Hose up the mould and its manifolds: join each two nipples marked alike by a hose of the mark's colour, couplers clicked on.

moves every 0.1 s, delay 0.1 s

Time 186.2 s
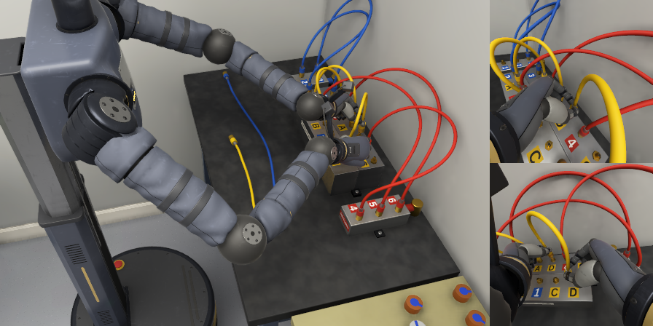C546 R570722479501567574600500499001t514534625i517556626m507545563r490543556l478542551e498688377 L582722503574567493490500400000t514464624i516442626m507455564r490457557l478459551e481679529

R500499501493500502500 Lm500500502r500501502l500501502
R501499502489500503500 L499500500501500502500
R502500501487500503500 L499501501502500503500
R502499501489500503500
R500499502492500503500 L500500500500500501500
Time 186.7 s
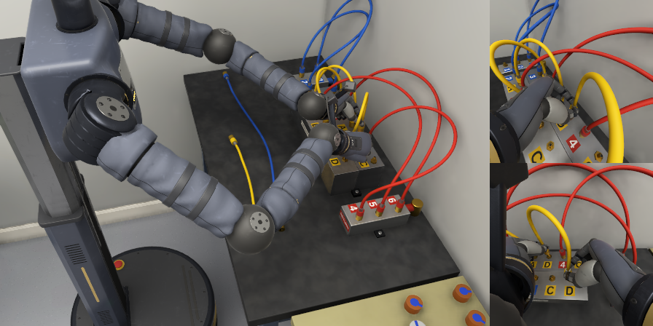C546 R570722479498579562600504499001t514534625i517556626m507545563r490543556l478542551e502685380 L582722504571570494490501400000t514464624i516441626m507456566r490458559l478460554e481678528

R500500501495500501500 L500499499500500501500
hold
hold
hold
R499500500498498499500 L499502500502500499500
R499500500497496498500 L499503499504500499500
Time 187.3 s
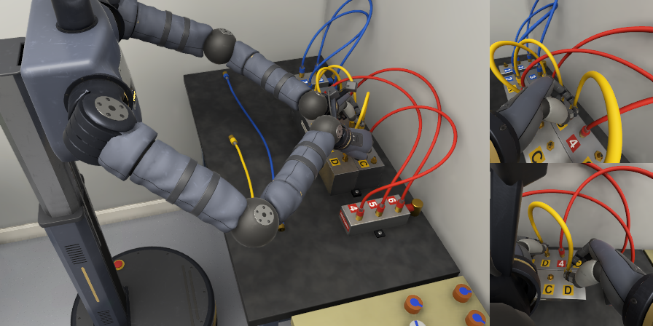C546 R570722479496582557600505498001t514534625i517556626m507545563r490543556l478542551e504683383 L582722503571570494490501400000t514464624i516441626m507456566r490458559l478460554e482678528

R500500500496496498500
R500500500496496498500
R500502501 L500502501
R500504501 L500504501
R499505501 L500505500
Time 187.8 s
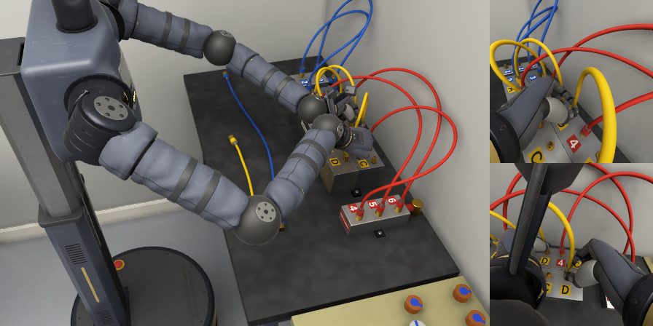C546 R570723479496586552600502505001t514534625i517556626m507545563r490543556l478542551e505681383 L582723503571570496490505401000t514464624i516441626m507456566r490458559l478460554e482678527

R499505500 L499505500e501499500
R500507499 L499506500
R500509499e500500500 L500507500
R500509500 L501507500t501493498i501507498
Lt500492498i501508497
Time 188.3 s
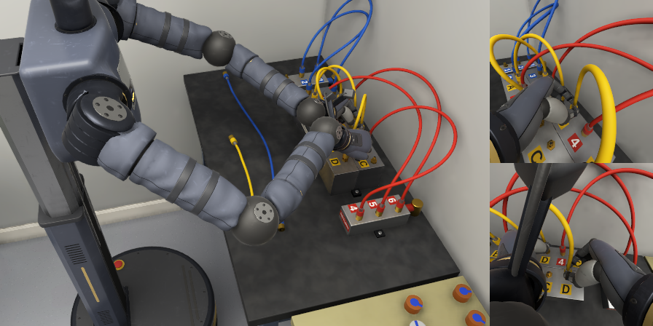C546 R570725479496585552600502505001t515535625i517556626m507545563r490543556l478542551e505682384 L581725503572570496490505401000t515463624i516441626m507456566r490458559l478460554e482679526

Lt500491498i501510497m500500499r500499499l501499499
Lt500490497i501511497m500500498r500499498l500499498
Lt500489497i501512497m500500497
R501506499 Lt500488496i502513496r500499498
R501500500 Lm500499498l500499499
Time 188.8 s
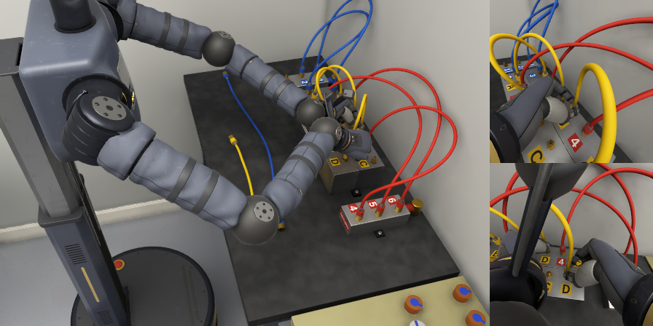C546 R570725479496585552600501505001t515535625i517556626m507545563r490543556l478542551e505682384 L581725503572569496490505401000t516463624i516441626m507456565r490457558l478459552e482679526

R501494500 Li502513495
R501494501
R501497502
R501501502
R501503501
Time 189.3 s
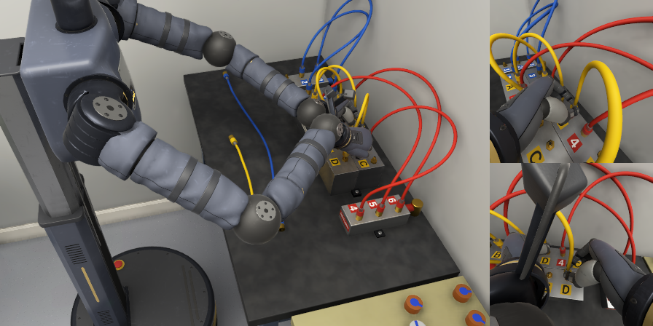C546 R570723479496585552600502505001t515535625i517556626m507545563r490543556l478542551e505681384 L582726503572569496490505401000t516463624i516442626m507455563r490457556l478458551e482679526

R501505500
R501507500 L500505500
R501510499
R501513499499500500500
hold
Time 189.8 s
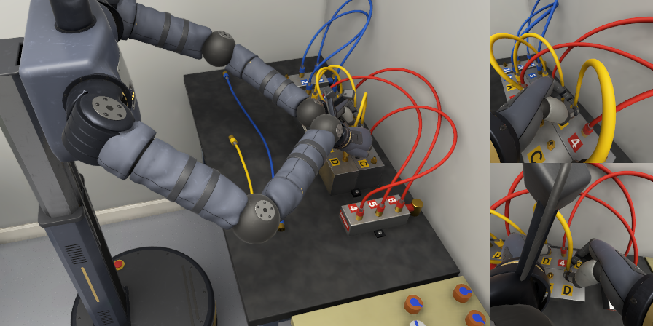C546 R570724480496585553600501505001t516535625i517556626m507545563r490543556l478542551e505682384 L581726503572569496490505401000t516463624i516442626m507455563r490457556l478458551e482679526

hold
hold
hold
hold
hold
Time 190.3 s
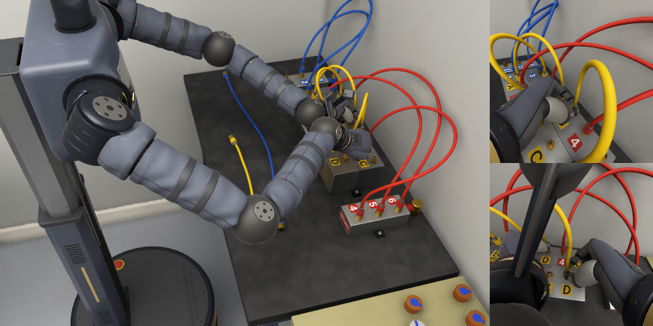C546 R570725480496585552600501505001t517535625i517556626m507545563r490543556l478542551e505682384 L581726503572569496490505401000t516463624i516442626m507455563r490457556l478458551e482679526

R501512498t500515495i502486494 L501510500t500486495i502514495
R502517498t500516495i502485494 L502516500t500485495i502516495
R502519498 L502518500
R502522498 L502521499i503516494
R502524498 L502524499r500500499
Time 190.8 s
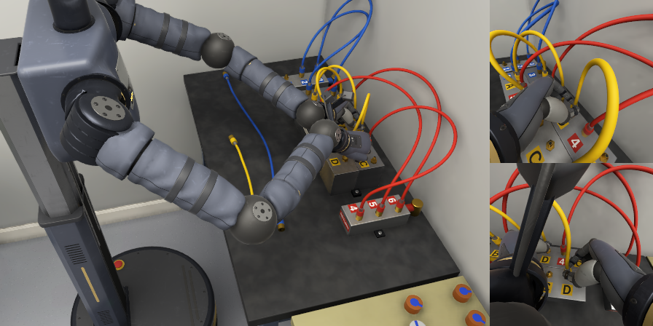C546 R570727480497585553600500505000t518536624i518556626m507545563r490543556l478542551e504683385 L581727504573569497490506401000t518462624i516441626m507455563r490457556l478458551e481679524

R503526497i501484494 L503525499
R502526497 L504522500
R502526497
R502526498
hold
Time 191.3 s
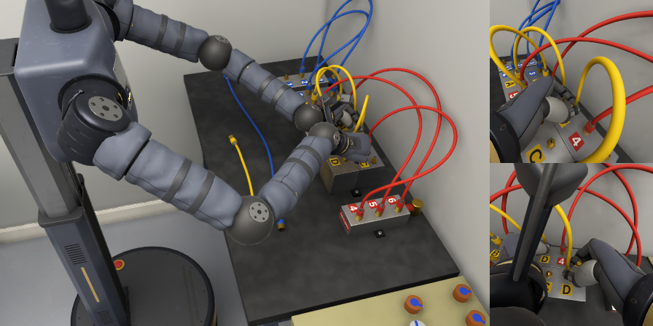C546 R570728479498584553600499505000t519536624i516556626m507545563r490543556l478542551e504684385 L581728503574568497490506401000t520462624i517441626m507455563r490457556l478458551e481681523

R502522500
R501515500
R501507501
R502502501e503495499
R503498501
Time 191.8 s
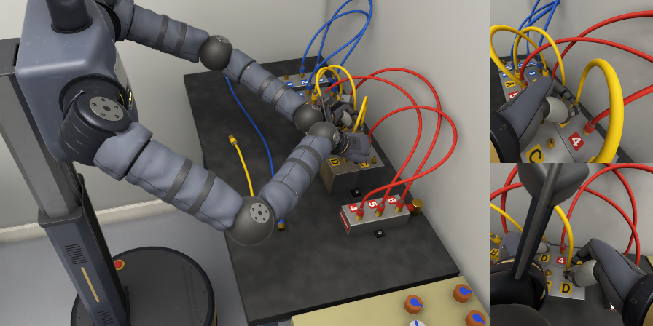C546 R570727479498585552600500505000t517536625i516557626m507545563r490543556l478542551e504684385 L581728503573568497490506401000t519462624i517442626m507455563r490457556l478458551e481681523

R503496502
R504495502t501515495
R504495502
R505496502
hold
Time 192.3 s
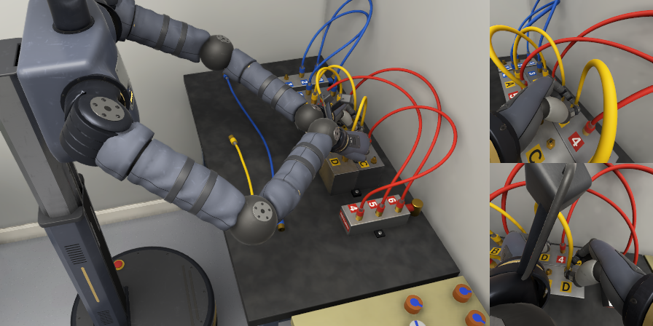C546 R569726479496586551600502505000t515537624i516558626m507545563r490543556l478542551e505683384 L581728503573568497490506401000t519462624i517442626m507455563r490457556l478458551e481681524

hold
R502498501 L501513501
R500499501 L500506500
Rt502509497i502488496m500500502r500499502l501500501 L500502500t497491496i501511496m500501503r500501502l501501501
R499499499t502500499i501498498m500500504r500499504l501498506 L499499500t497501499i499501499m499502507r500501504l501502505
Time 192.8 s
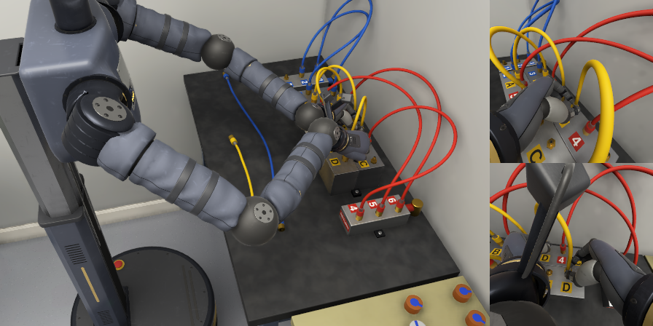C546 R569726479496586552600502505000t513537624i516558626m507545563r490543556l478542551e504683383 L581728503572569497490506401000t519462624i517442626m507455563r490457556l478458551e481681525

R499494493t502493500i500505499m500499506r500499506l501498505 L493492500t497507500i498495500m499500507r500504507
R500488486t501492500i499506499m499499508r500499504l500498507 L487483501500501501500t497508500i498494500m500500504r500502507e500493519
R499485479498500500500t501493500i499507500 L484471501501502502500m500500502l500500502
R498484477t500497500i499503500m500499504r500500502l500500502 L485462501502502504500i500497500m500500502r500499503l500500502
R496485475497501500500m500500502r500500502l501500501 L489456501502503507500t500510500i500490500m500500502r500500502
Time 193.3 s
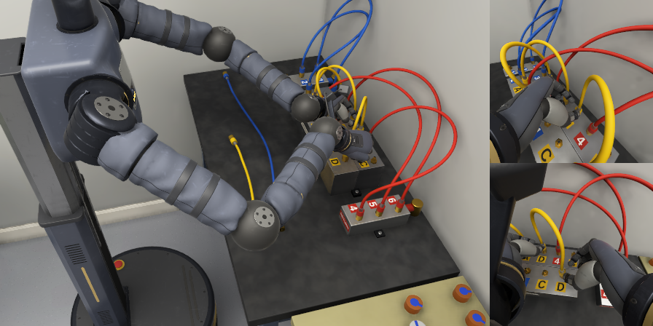C546 R569721474496586551600501505009t515530624i515563625m506544572r490541562l478539559e504680378 L576721503570571496489505401009t515470624i515436626m506456570r490460564l479460556e481678533

R493488473495501499500 L493454502502505510500t500514500i500486500m500500502l500500502e507472515
R487492470495501498500r500500502 L496460502502506513500m500500502
R481496469495502497500t500501500 L497470501502506515500t500493500i500506500m500501502l501501502
R476501469494502497500e485492471 L494484499502507516500t500492500i500512500
R473504469493502498500r500499501 L489494498504508515500i500508500m500500501
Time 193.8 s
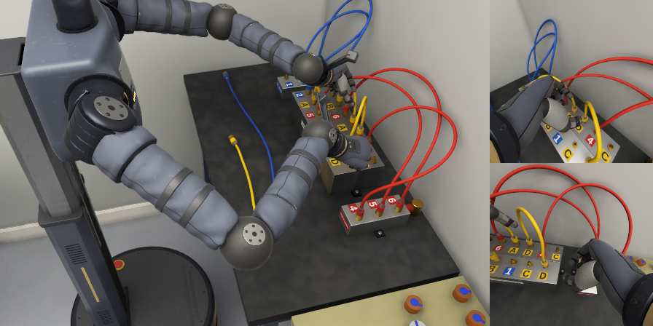C546 R564715458501590544600498502010t515529624i515564625m506544574r490541565l479539560e499676365 L572699504554584493479506402026t515481624i515425626m506456573r490460566l479460559e484665539

R472506471490502499500 L479504497507508512500t500495500i500505500
R471508474488502500500 L470513495510509509500t500497500
R472511478487503502500 L465520495512510506500t500497500
R474514480487503503500 L464525495512510505500t500497499i500505498r500500499l500500499e494509510
R476518480487503504500 L466531496512510506500t500499500i500500499r499500500e494509509
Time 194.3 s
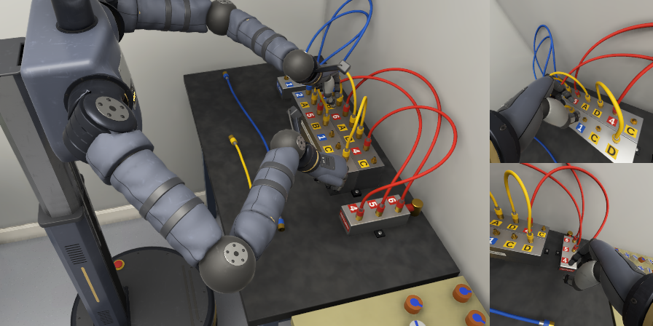C546 R549719441504596526600496498010t515530624i515564625m506544574r490540566l479539560e492673353 L558703502534594500461514409011t515472624i515435626m506456574r490460566l479461560e482665543

R478522480487502505500 L468535497512511507500i500499500e494511506
R479523480488502505500 L472536498511510507500e494512504
R480523481489502504500 L476535499510509507500l500500501e495512501
R484520484490501503500 L480531499508507507500e496511500
R488516488493501502500 L486524500505506506500e498508499
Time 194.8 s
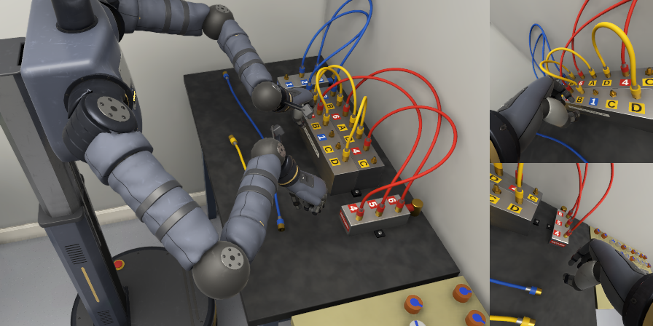C546 R536730429497600503600503493010t515530624i515564625m506544574r490540566l479539560e490674351 L541722501524596515442526423010t515471624i515436625m506456574r490460566l479461559e479671546

R493509494 L493513500503503503500
R498503499499500501500 L498504500501501501500
hold
hold
hold
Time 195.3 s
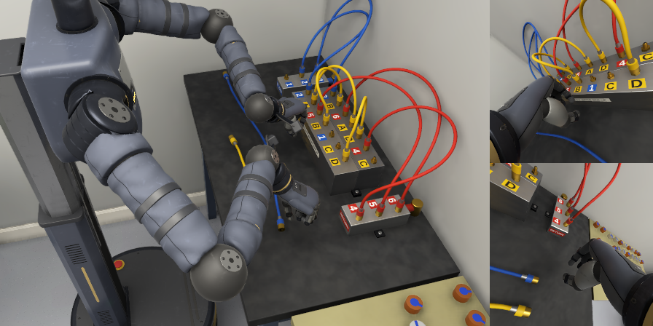C546 R533735426495600496600505493010t515530624i515564625m506544574r490540566l479539560e489675351 L537729501519596519436527428010t515471624i515436625m506456574r490460566l479461560e479673546

R500499500
hold
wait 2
R500498501 L500498500
R500493501e502491501 L500493500e500493500
R500486500e501483501 L500485500e500485499
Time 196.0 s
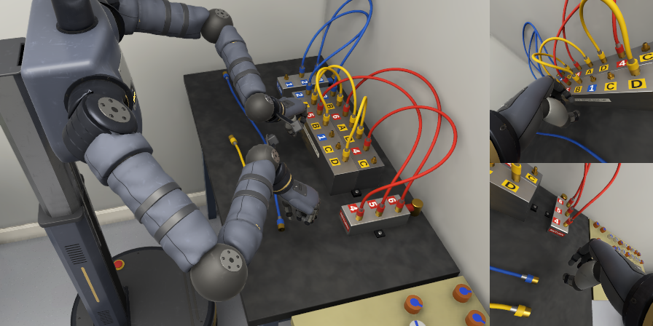C546 R533734426495600496600505493010t515530624i515564625m506544574r490540566l479539560e489675351 L537728501519596519436527428010t515471624i515436625m506456574r490460566l479461560e479673546

R500479499e500479500 L500479500e500480500
R499475500e500479500 L499475500e500478501
R500475500e501479500 L499475500e500478501
R500479500e501480500 L500479500e500480500
R500481500e500481500 L500482501e500482500
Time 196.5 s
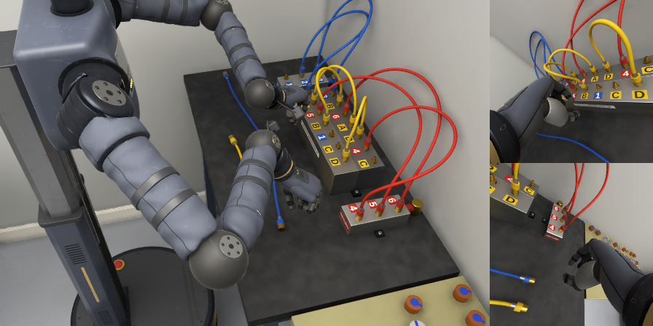C546 R533723426495600496600505493010t515530624i515564625m506544574r490540566l479539560e490664351 L537716501519596519436527428010t515471624i515436625m506456574r490460566l479461560e479662546

R500482500e500481501 L500482501e500481500
R500482500e500481501 L500482500e500481499
R499482500e500481501 L500481500e500481499
R500481500e500481500 L499481500e500481500
R500481500e500481500 L500482500e500481500
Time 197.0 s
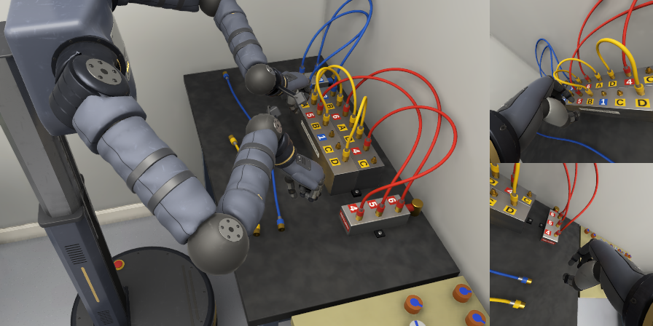C546 R533712426495600496600505493010t515530624i515564625m506544574r490540566l479539560e490653351 L537706501519596519436527428010t515471624i515436625m506456574r490460566l479461560e479651546

R500483500e500482501 L500484500e500482499
R500489500e500485501 L500489500e499486499
Le500492499
hold
hold
